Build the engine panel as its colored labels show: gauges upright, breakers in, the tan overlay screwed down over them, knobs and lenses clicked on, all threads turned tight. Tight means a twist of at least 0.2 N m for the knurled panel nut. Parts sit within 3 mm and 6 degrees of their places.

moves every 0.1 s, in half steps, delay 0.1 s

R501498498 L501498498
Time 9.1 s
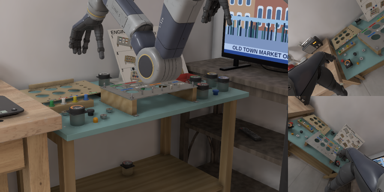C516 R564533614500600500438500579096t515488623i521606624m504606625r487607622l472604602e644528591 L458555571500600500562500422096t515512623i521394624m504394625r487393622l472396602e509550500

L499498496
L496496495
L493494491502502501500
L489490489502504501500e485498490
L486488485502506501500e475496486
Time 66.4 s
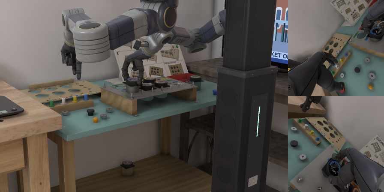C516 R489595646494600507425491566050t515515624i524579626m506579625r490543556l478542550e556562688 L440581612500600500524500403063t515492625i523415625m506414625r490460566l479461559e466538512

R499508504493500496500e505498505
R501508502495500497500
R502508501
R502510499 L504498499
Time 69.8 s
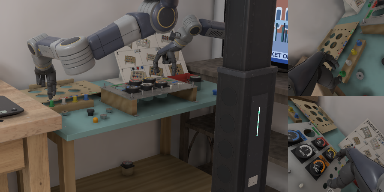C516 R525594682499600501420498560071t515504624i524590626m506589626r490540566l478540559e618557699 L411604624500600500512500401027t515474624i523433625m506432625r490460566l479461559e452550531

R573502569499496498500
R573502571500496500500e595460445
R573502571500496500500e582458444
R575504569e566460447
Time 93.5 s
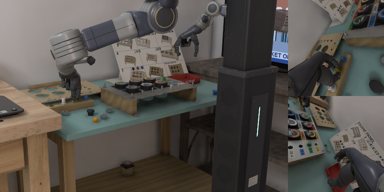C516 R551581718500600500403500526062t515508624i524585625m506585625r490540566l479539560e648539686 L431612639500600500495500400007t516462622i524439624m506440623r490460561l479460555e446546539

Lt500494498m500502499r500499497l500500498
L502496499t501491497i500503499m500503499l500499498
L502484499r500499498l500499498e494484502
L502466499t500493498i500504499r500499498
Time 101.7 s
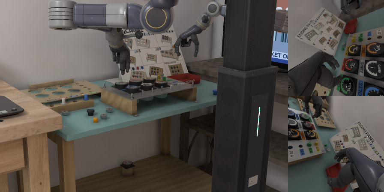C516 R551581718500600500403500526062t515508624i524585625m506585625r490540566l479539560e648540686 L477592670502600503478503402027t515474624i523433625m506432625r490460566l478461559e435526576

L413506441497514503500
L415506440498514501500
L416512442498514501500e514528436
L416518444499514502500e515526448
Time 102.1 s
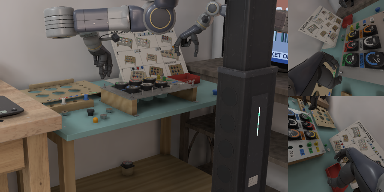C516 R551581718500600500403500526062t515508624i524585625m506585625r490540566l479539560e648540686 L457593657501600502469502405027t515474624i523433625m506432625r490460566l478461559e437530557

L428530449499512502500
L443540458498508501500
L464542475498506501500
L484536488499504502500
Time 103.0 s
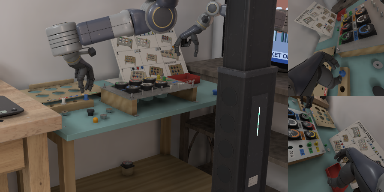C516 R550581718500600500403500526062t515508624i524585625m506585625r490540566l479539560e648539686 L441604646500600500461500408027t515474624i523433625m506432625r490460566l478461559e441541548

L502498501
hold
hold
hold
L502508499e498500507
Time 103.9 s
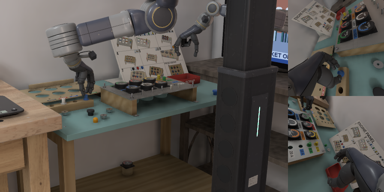C516 R550581718500600500403500526062t515508624i524585625m506585625r490540566l479539560e648539686 L441608646500600500461500408023t515472624i523434625m506433624r490460565l478461559e441542549

L502516499t500496500i500503500m500503501r500500501l500500501
L500510500r500500502
L499504498t499506501i501501501m500502501r500500502
Lt499505501i500503501m500504501
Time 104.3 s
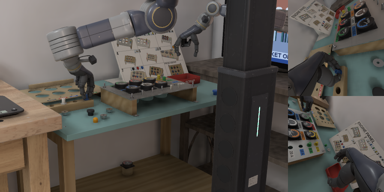C516 R550581718500600500403500526062t515508624i524585625m506585625r490540566l479539560e648539686 L441612646500600500461500408015t516467624i523437625m506436625r490460566l479461559e441545549

L501500498m500505500
Li500505500m500505500
Li500506500m500506500
Li500506500m500503500
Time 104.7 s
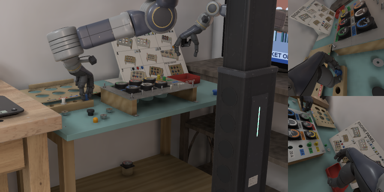C516 R550581718500600500403500526062t515508624i524585625m506585625r490540566l479539560e648539686 L441612646500600500461500408016t515472625i523441626m506441625r490460566l478461560e441545549

Li500506500m500500499
Lt501496499i500502499m500503498
Lt501491498i499503498m500506498r500500499l501500498
Lt501486496i498505497m500508497r500500497l501500497
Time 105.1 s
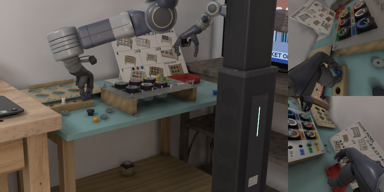C516 R551581718500600500403500526062t515508624i524585625m506585625r490540566l479539560e648539686 L441612647500600500461500408013t515472624i524446626m506442625r490460566l478461560e441545549

Lt501485496i498507497m499510496
Lr500500497l501500497
Lr500500497
Lr500500497l500500498
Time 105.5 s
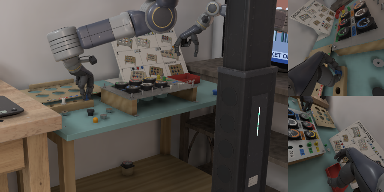C516 R551581718500600500403500526062t515508624i524585625m506585625r490540566l479539560e648539686 L442612646500600500461500408008t515467624i523446625m506442626r490460563l479461556e441545549

Lr500500497l500500498
L499498498r500500497l500500498
L499484498
L501468498m500511495r500499498l500499498
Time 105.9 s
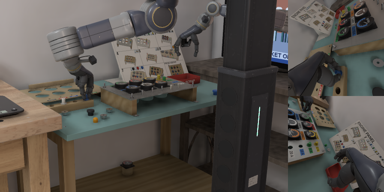C516 R551581718500600500403500526062t515508624i524585625m506585625r490540566l479539560e648539686 L441612646500600500461500408008t515467624i523446625m506442626r491460559l479460554e441545549

L503446497e493464496
L508430498e491456498
L525424501t502487496i499508497m500511495r499499499l500499499e493452496
L547424506t502486496i498509497m500507497
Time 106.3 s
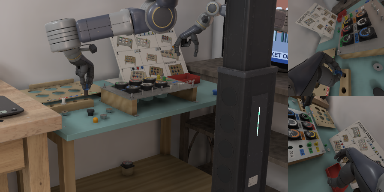C516 R550581718500600500403500526062t515508624i524585625m506585625r490540566l479539560e648539686 L443599646500600500461500408005t515466624i523446625m506446625r491460558l479459552e440538548

L573440509
L592460512i498508497r500499499l500499499e492462517
L601476514e490462525
Re498502501 L606488515e489466536
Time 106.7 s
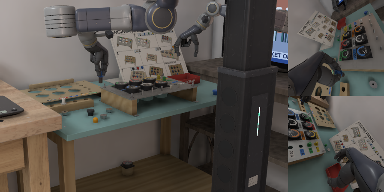C516 R550581718500600500403500526062t515508624i524585625m506585625r490540566l479539560e648540686 L460588649499600500461500408005t515467624i524447625m507446625r490459556l478458551e439529549

L605492519r500498499e487472549
L604494523502498499500e488472568
L602494530e487474582
L599494537e495484601
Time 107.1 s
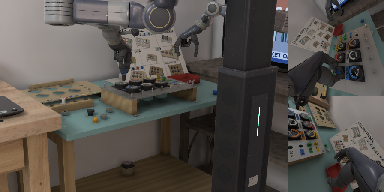C516 R550581718500600500403500526062t515508624i524585625m506585625r490540566l479539560e648540686 L483586654499600500461500408005t515467624i524447625m507446625r490457556l478458551e436521560

L597496542499498498500
L594494547
L590492554
L588494557t503486495m499506497e530506618
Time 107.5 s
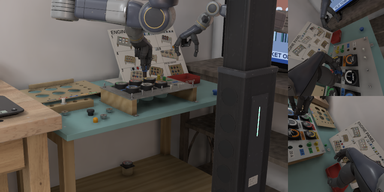C516 R551581718500600500403500526062t515508624i524585625m506585625r490540566l479539560e648540686 L504585664500600500461500408005t515467624i524447625m507446625r490457555l478458551e436520584

L585500560e539506612
L582508558e547514603
Re499496502 L572522551e549524588
L557534540e541530567
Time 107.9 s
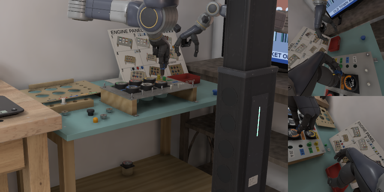C516 R551581718500600500403500526062t515508624i524585625m506585625r490540566l479539560e648540686 L523586678500600500462500408005t515466624i524447625m506446625r490457555l478458551e445522609

L533538522502498499500e529530538
L512536507e512528515
L502522499e503518503
Le500506500
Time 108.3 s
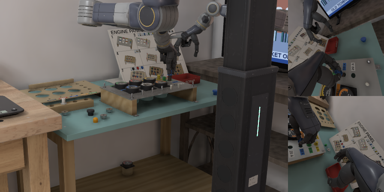C516 R551581718500600500403500526062t515508624i524585625m506585625r490540566l479539560e648539686 L529595683500600500463500407005t515466624i524447625m506446625r490457555l478458551e452528619

hold
hold
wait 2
Lt503486496i497509497
L498498494
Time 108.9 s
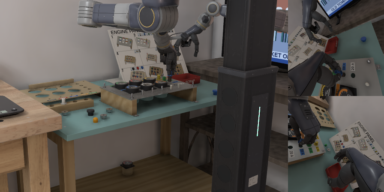C516 R551581718500600500403500526062t515508624i524585625m506585625r490540566l479539560e648539686 L529595683500600500463500407005t515466624i524447625m506446625r490457555l478458551e452528619

hold
hold
L499500498
hold
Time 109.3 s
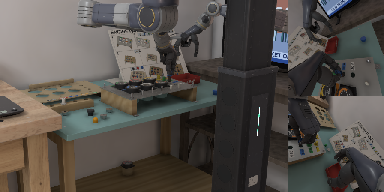C516 R551581718500600500403500526062t515508624i524585625m506585625r490540566l479539560e648539686 L529595682500600500463500407005t515467624i523447626m506446625r490457555l478458551e452528619

L499500498501500498500
L498500499506498492500
L498500499506498490500i498510495m499505498
L499504498503498495500
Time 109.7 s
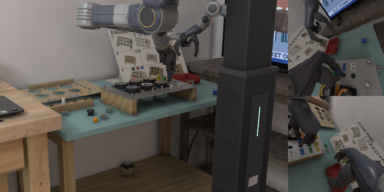C516 R551581718500600500403500526062t515508624i524585625m506585625r490540566l479539560e648539686 L529595683504600503463504407005t515467624i523447626m506446625r490457555l478458551e451530617

L501508498t503488496i498508496m500504499
L501510498t503490497i498507497m500502499
L499510498
L499510496m500503499
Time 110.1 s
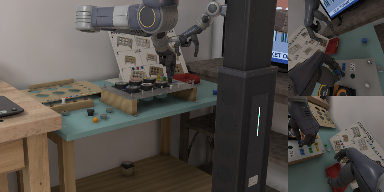C516 R551581718500600500403500526062t515508624i524585625m506585625r490540566l479539560e648539686 L529597683505600503464505407005t515467624i524447625m506446626r490457555l478458551e450533616

L499510496
L499510498
L499510498
L501510498
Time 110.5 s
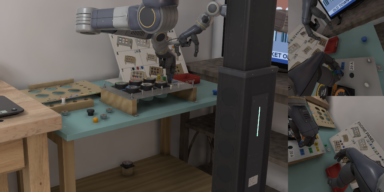C516 R551581718500600500403500526062t515508624i524585625m506585625r490540566l479539560e648539686 L529599683505600503464505407006t515467624i524447625m506446626r490457555l478458551e450534616

L499508498
L499508496
L499510496e500502500
L501510498e503500503
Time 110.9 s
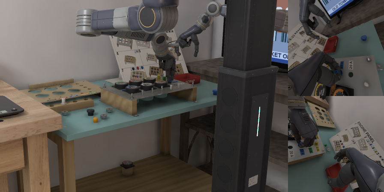C516 R551581718500600500403500526062t515508624i524585625m506585625r490540566l479539560e648539686 L529601683505600503464505407006t515467624i524446625m506446626r490457555l478458551e450536616

L501506498
hold
hold
Lt502492498i498507498
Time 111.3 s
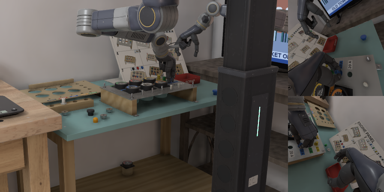C516 R551581718500600500403500526062t515508624i524585625m506585625r490540566l479539560e648539686 L529603683505600504464505407005t516467624i524446625m506446626r490457555l478458551e451536616

Lt501497499i499502499m500501499
Lt500501500i500499500m500499500
Lt500502500i500498500m500498500
Lt500503500i500497500m500496500
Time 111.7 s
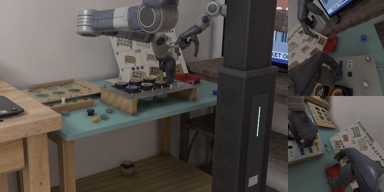C516 R551581718500600500403500526062t515508624i524585625m506585625r490540566l479539560e648539686 L529603683505600503464505407008t515468624i524445626m506445626r490457555l478458551e451536616

L499500498t500504500i500496500m500495500
Lt500505500i500492500m500490500r500501502l500501501
Lt500501500m500493500r500502506l501502505
Lt500499500m500496500r500502504l500502504
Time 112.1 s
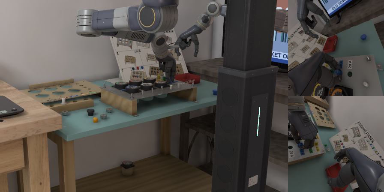C516 R551581718500600500403500526062t515508624i524585625m506585625r490540566l479539560e648539686 L529603683505600503464505407017t515472624i524440626m506439625r490457556l478458551e451536616

Lr500501507l501502506
Lr500501505
Lr500501505l501501504
Lr500500502
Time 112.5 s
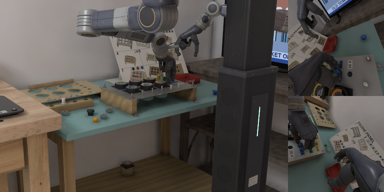C516 R551581718500600500403500526062t515508624i524585625m506585625r490540566l479539560e648539686 L529603683505600503464505407021t515471624i524436626m506435625r490459564l479461557e451536616

L499486496r500500501l500500501
L499470496t500503500i500496500m500497500
L492462494
L482460488
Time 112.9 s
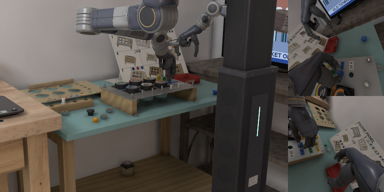C516 R551581718500600500403500526062t515508624i524585625m506585625r490540566l479539560e648539686 L529599683505600503464505407023t515472624i524434626m506434625r490460566l479461559e450535616

L461466478e471466462
L437474467e463466442
L420486460e458470422
L413494455498502501500
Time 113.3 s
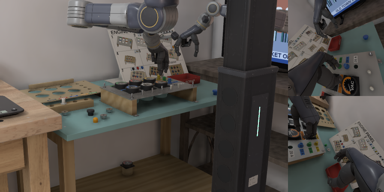C516 R551581718500600500403500526062t515508624i524585625m506585625r490540566l479539560e648539686 L520593679505600504464505407027t515474624i524432626m506432626r490460566l479461559e444528608

L411498454
L409500455e474472406
L411502454499502502500
L411502454
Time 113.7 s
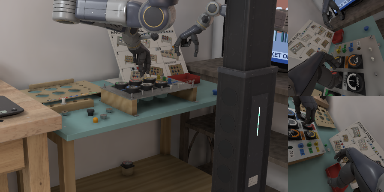C516 R551581718500600500403500526062t515508624i524585625m506585625r490540566l479539560e648539685 L498592668504600503463504407027t515474624i524432626m506432626r490460566l479461559e437522587

L411502456
L409502457
L411502454499502502500e505510422
L411502454
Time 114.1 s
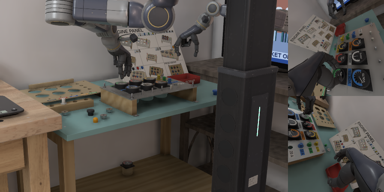C516 R551581718500600500403500526062t515508624i524585625m506585625r490540566l479539560e648539685 L480593659504600502463504407027t515474624i524432626m506432626r490460566l479461559e436521567

L411502456499502502500
L411502456
L411502456499502502500e515520448
L411502456
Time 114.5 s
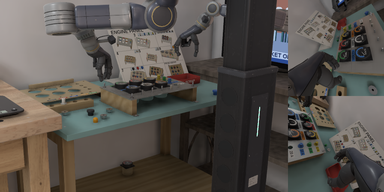C516 R551581718500600500403500526062t515508624i524585625m506585625r490540566l479539560e648539685 L460593650502600502462503408027t515474624i524432626m506432626r490460566l479461559e438527550

L411500456499502502500
L411502456e510514476
L411508456499500502500
L414514457
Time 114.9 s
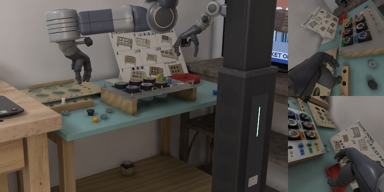C516 R550581718500600500403500526062t515508624i524585625m506585625r490540566l479539560e648539686 L437594639501600501461502408027t515474624i524432626m506432626r490460566l479461559e442531542

L428526464499502502500
L445536472e500520506
L466538482
L485532492
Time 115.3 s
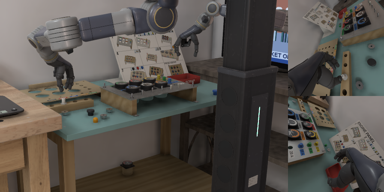C516 R550581718500600500403500526062t515508624i524585625m506585625r490540566l479539560e648539686 L422601632500600501460501408027t515474624i524432626m506432626r490460566l479461559e443536541

L497518497
L501506498
L501500498
hold
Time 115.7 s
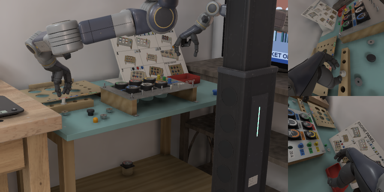C516 R550581718500600500403500526062t515508624i524585625m506585625r490540566l479539560e648539686 L421604631500600500460500408027t515474624i524432626m506432626r490460566l479461559e443539542

hold
hold
L502498499
L504498501
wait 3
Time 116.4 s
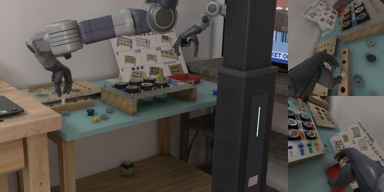C516 R550581718500600500403500526062t515508624i524585625m506585625r490540566l479539560e648539686 L421604631500600500460500408027t515474624i524432626m506432626r490460566l479461559e443539542

L502508499t500499500i500502500m500501500
L502518499t500494499i500504499m500503499r500500499l500500499
L502524499t500498500i500502500m500501500r499500500l500499500
L501526498t500493499i500504499m500504499r500500499l500500499
